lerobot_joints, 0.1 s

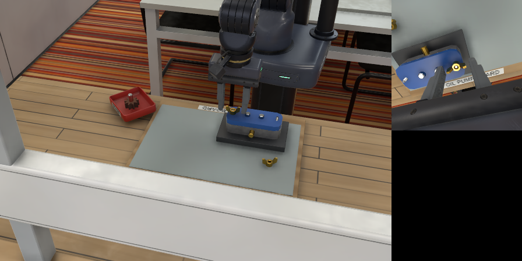R joints -4 34 90 0 56 -3, 501 30 928, 0 0 -100, 12 -99 0, 44. Torso joints 489. Camera 1337 274 1544, -73 -29 -62, -37 93 0
{"j1.pos": -3.9, "j2.pos": 33.8, "j3.pos": 89.7, "j4.pos": -0.1, "j5.pos": 56.3, "j6.pos": -3.0, "grip.pos": 40, "t1.pos": 488.6}

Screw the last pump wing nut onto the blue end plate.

{"j1.pos": -3.9, "j2.pos": 33.3, "j3.pos": 89.6, "j4.pos": -0.1, "j5.pos": 56.9, "j6.pos": -3.0, "grip.pos": 40, "t1.pos": 488.6}
